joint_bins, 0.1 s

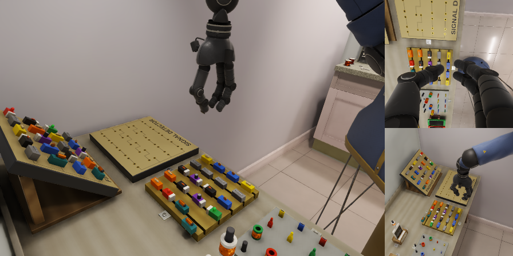R joints 138 15 -124 114 -54 34 -40, 651 10 991, 0 0 -100, -70 -72 0, 20, tips 0 -22 177, 15 21 178, -15 21 178. Torso joints 525. Base. Camera 667 664 1261, 4 -88 -47, -99 -8 7

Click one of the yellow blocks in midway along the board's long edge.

123 127 127 130 131 120 130 35 128 128 128 128 128 128 128 128 128 128 128 128 128
